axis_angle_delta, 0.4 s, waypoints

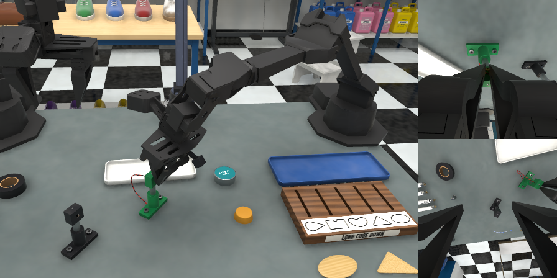R 353 -218 234, 1 0 -100, 6 100 0, 66. L 372 -55 82, -9 -36 -93, 81 -57 14, 5. Camera 900 -33 514, -83 11 -54, 10 99 5

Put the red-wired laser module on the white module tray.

right rotation: 0.95 0.29 -0.11 0.1
left position: 0.7 1.0 -0.1; rotation: -0.43 0.19 -0.88 0.3; gripper: 0.0
